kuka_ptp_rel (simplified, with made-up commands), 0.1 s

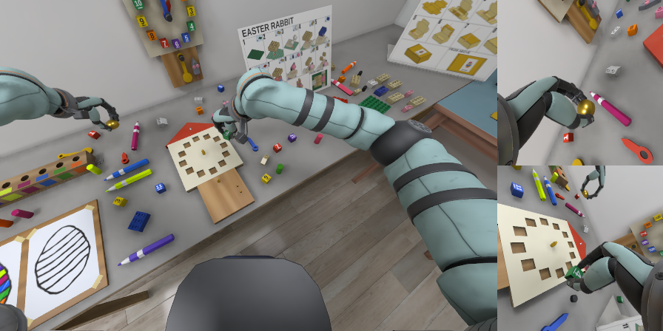R joints 84 32 -58 97 81 -77 39, 538 66 849, 9 -3 -100, 48 88 2, 9, tips 13 23 104, 13 52 105, 5 38 53. L joints 58 93 -49 100 90 -55 47, 576 428 855, 0 0 -100, -100 0 0, 26, tips 13 -20 104, 20 -58 105, 6 -59 105. Torso joints 145. Base. Head 0 45. Camera 205 1 1236, 50 0 -87, 0 -100 0

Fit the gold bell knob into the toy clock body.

R: PTP_REL {A1 -0.11, A2 -0.41, A3 0.30, A4 -1.08, A5 3.94, A6 0.61, A7 -9.01}
R: GRIP(0.0)
L: PTP_REL {A1 0.69, A2 -0.91, A3 -0.09, A4 1.85, A5 -1.67, A6 -1.79, A7 3.53}
L: GRIP(10.9)
